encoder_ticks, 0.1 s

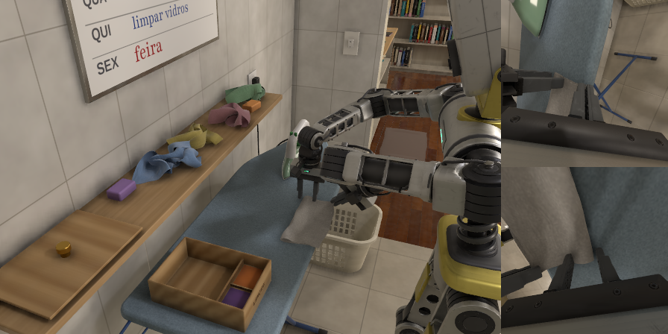R joints 68 40 -85 97 -108 83 -29, 443 -170 898, 0 -1 -100, 100 -6 0, 38. L joints 81 -20 -123 95 -149 76 -140, 351 -171 895, 67 -25 -70, -72 4 -70, 2. Torso joints 486. Base. Camera 236 941 1653, 30 -81 -50, -94 -33 -2
2820,2503,1077,3149,819,2991,1714,38,2968,1825,644,3124,353,2916,450,2,486,0,0,2048

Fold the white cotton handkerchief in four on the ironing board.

2818,2502,1076,3147,817,2988,1713,38,2968,1825,644,3124,353,2916,450,4,486,0,0,2048
